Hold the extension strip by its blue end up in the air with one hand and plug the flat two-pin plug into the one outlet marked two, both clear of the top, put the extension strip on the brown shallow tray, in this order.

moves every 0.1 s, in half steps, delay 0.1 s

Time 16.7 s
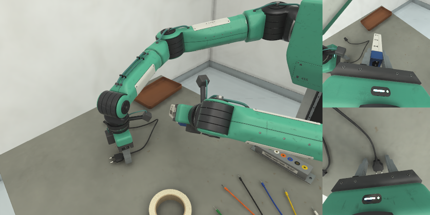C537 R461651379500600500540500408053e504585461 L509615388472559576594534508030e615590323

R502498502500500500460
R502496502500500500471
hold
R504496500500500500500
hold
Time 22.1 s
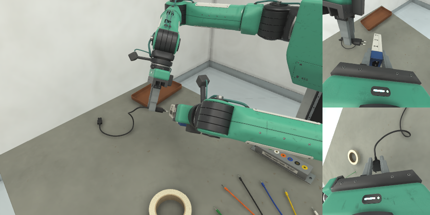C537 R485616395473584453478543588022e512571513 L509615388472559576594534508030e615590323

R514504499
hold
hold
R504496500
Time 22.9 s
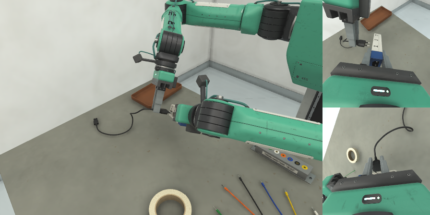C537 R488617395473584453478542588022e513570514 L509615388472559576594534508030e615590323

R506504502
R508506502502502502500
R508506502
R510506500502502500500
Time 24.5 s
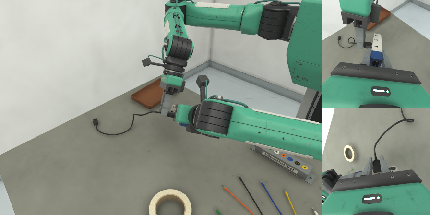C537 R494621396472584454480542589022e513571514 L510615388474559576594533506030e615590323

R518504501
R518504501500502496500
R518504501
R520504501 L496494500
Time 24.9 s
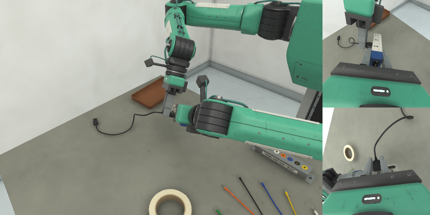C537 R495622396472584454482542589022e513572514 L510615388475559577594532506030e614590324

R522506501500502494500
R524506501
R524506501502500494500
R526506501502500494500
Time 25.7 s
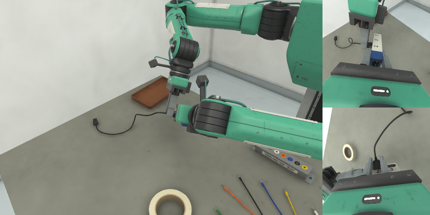C537 R499623397471584454486544589022e513572515 L511616388479560577595530503030e614590324

hold
hold
R512500497502496498500
R502496496502492500500
R494492494504490502500
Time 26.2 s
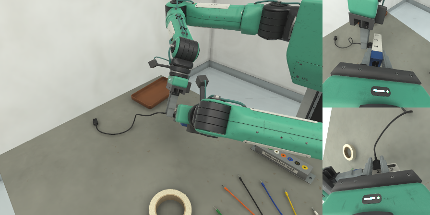C537 R498623397472584454485543589022e513572515 L511616388478560577595530503030e614590324

R490490494504492504500
R492490496502494506500
R492492498502496504500
hold
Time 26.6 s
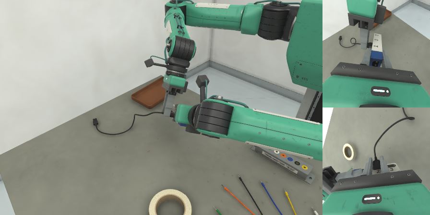C537 R496622395472584454479541589022e513572514 L509615388472558576594534508030e615590323

hold
R502498500
R506500502500504500500
hold
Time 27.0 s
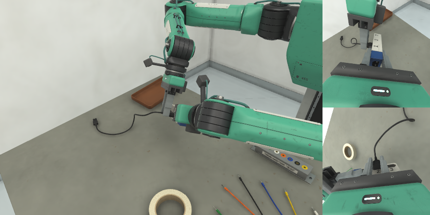C537 R495621395472585454478541589022e513572514 L509615388471558576593535509030e615591323

hold
R502498500500500500500
hold
R502498500500500500520
hold
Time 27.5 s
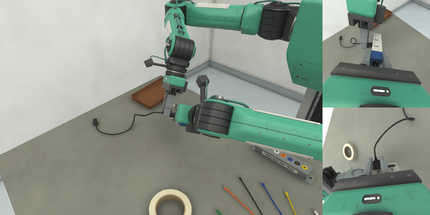C537 R496622395472584454479541589022e513572514 L509615388472559576594534508030e615590323

hold
hold
R504496502
R508486506
R513472513
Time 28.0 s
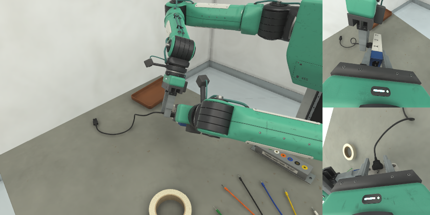C537 R496622396472584454479541589042e513572514 L509615388472559576594534508030e615590323

R517456525500502500500
R522444533500504496500 L504498504500500502500
R522450537498508490500 L504498508500502506500
R518468537497512484503 L506498510501504512500
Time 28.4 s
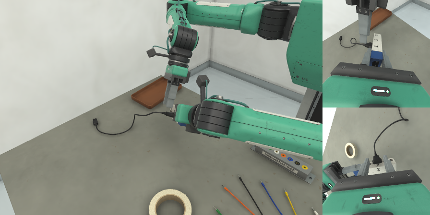C537 R498615399472585454480541589042e515571519 L509615388472559576594534508030e615590323

R514486533497518478500 L507498512503506516500
R510498532497522472500 L507498516503508518500
R507502530495522470500 L507500516503508518500
R508502532495522472505 L507500518501508518500
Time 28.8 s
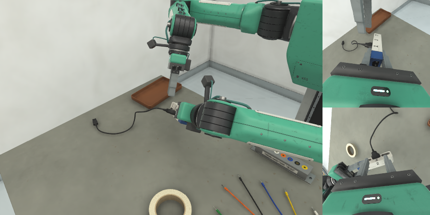C537 R501610408480587455499545589045e519571525 L510616391470555578590544504030e616594323

R510500532495522472500 L507498518501508518500
R509500530497522472500 L507498518503506520500
R509500530497524472500 L509500518503506520500
R509502530495524472504 L509500516503508518500
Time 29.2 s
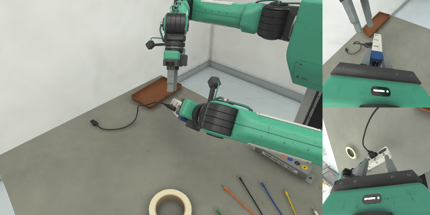C537 R502610414491589454523546585050e523571531 L511616395467550580583556499030e617598323

R509500530495522470500 L509498518503508518500
R509500530495522470500 L507498518503508518500
R509500530497522472500 L507500518501508518500
R509500530497522472504 L507498518501508520500
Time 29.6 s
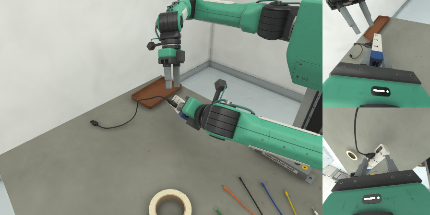C537 R503611421502588452547542578054e528572537 L512616398465544583575566496030e619603323

R507500530495522472500 L509498518503506520500
R507500530495524472500 L509498518503506518500
R507498530497522472500 L509498518503508518500
R507498530497522472505e523508521 L509500518503508520500
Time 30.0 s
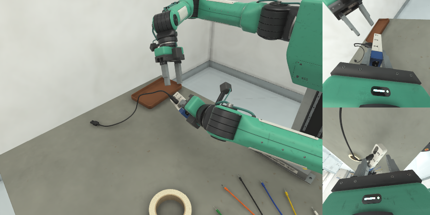C537 R505611427511584448568532566058e533572542 L513617402464539585565576493030e620608325

R507500528495522470500e523510521 L507500516501508520500e501520512
R509500528495524470500e525508521 L507498516501508518500e501514512
R507496528495522472500 L509496518503508518500
R507500530495522472504 L511500517503506518500
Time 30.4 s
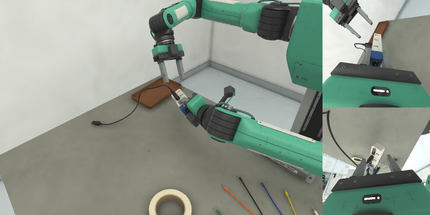C537 R505612433519580443582520554063e539574547 L513617405464534587555583490030e620612327

R507498530495522472500 L509500518503506520500
R507498530497522472500 L507498518501508520500
R505498528497522472500 L509500518501508518500
R505498528495524472504 L509498518503508518500
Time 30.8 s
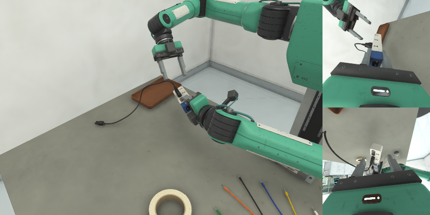C537 R507612440525573436593501537067e545575552 L515618409465527590541591488030e621617330

R507498526495522472500 L509500518503508518500
R507498526497520476500 L507498516503506516500
R505498520497514482500 L506498510503504512500
R503498512497508488500 L506498506500502508500
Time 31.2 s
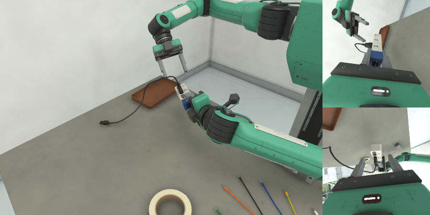C537 R507612445527565429596483521071e552575556 L516618413467522592529595488030e621621333

R502498504500504494500 L504498504500502504500
R504498502500502498500
hold
L504496500
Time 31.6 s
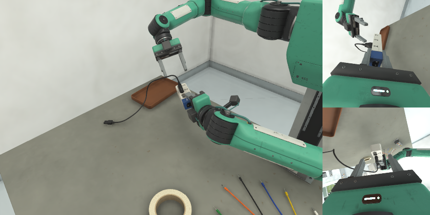C537 R507612447528563427596477517071e553575557 L516618414468521592525596487030e621623334

hold
hold
hold
hold
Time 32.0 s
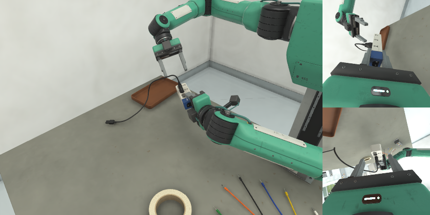C537 R507612447528563427596477517071e553575557 L516618414468521592525596487030e621623334

hold
hold
R506508492502500500495
R511518483502500500489
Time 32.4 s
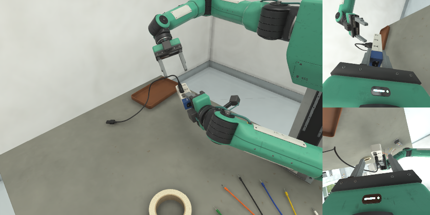C537 R507612447528563427596477517071e553575557 L516618414468521592525596487030e621623334

R517530473502500500500
R518536467504500500500
R520538463
R518532463
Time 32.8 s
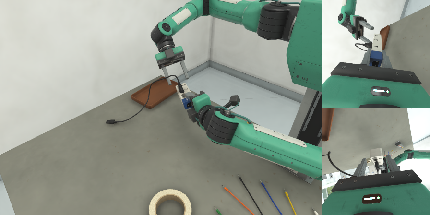C537 R510619441529564429596476517060e550574555 L516618414468521592525596487030e621623334

R515522471
R511514483e487506489
R506506492
R504500498
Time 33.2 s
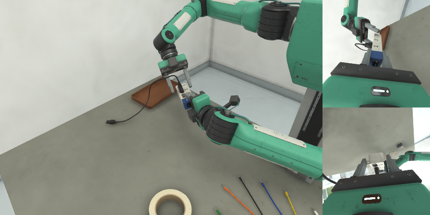C537 R513624436529565429596477517060e546574553 L516618414468521592525596487030e621623334

hold
R504498500500500500460
R502498500500500500460
R502498500500500502460
R502496500500500502460
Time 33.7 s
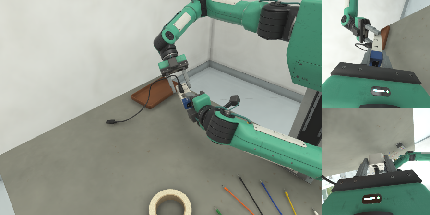C537 R513624435529564429596476517042e546574553 L516618414468521592525596487030e621623334

R502496500500500500490
R502498500500500500490
R502498500500500500490
hold
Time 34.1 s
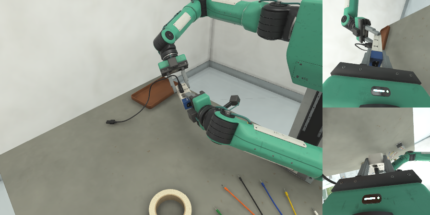C537 R513624435529565429596476517041e546574553 L516618414467521592525596487030e621623334

hold
hold
hold
L504496500500500502530
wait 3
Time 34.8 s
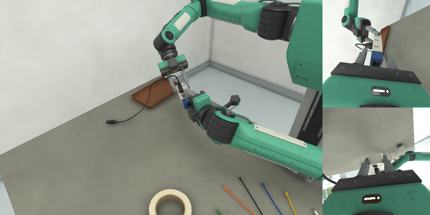C537 R513624435529565429596476517041e546574553 L516618414467520592525596488060e622623334

hold
hold
L504498496
L509496484
L516490465
